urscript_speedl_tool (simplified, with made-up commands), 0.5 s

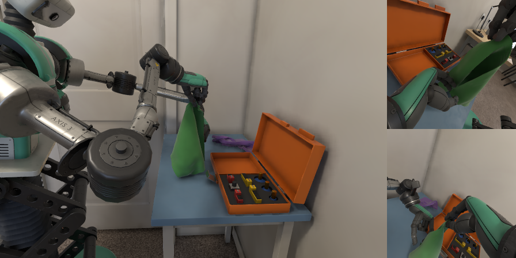R 16 140 722, 20 91 37, 85 -35 39, 0, tips 15 38 126, 25 50 126, 7 51 127, -10 43 56, -22 41 51. L -4 296 773, -54 53 -66, -83 -21 52, 20, tips 15 -29 124, 24 -65 126, 6 -64 125, -10 -41 66, -21 -39 60. Base. Camera 1175, 1 31 95, 100 -3 0

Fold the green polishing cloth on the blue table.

right: speedl(in_tool([0.000, 0.000, 0.000, 0.00, 0.00, 0.00]), a=5)
right: rq_move(255)
right: set_thumb([0.000, 0.000, 0.000])
right: set_index([0.000, 0.000, 0.000])
right: set_middle([0.000, 0.000, 0.000])
right: set_ring([0.000, 0.000, 0.000])
right: set_little([0.000, 0.000, 0.000])
left: speedl(in_tool([-0.001, 0.003, 0.029, 0.00, 0.00, 0.00]), a=5)
left: rq_move(201)
left: set_thumb([0.000, 0.000, 0.000])
left: set_index([0.000, 0.000, 0.000])
left: set_middle([0.000, 0.000, 0.000])
left: set_ring([0.000, 0.000, 0.000])
left: set_little([0.000, 0.000, 0.000])
set_base([0.000, 0.000, 0.000])
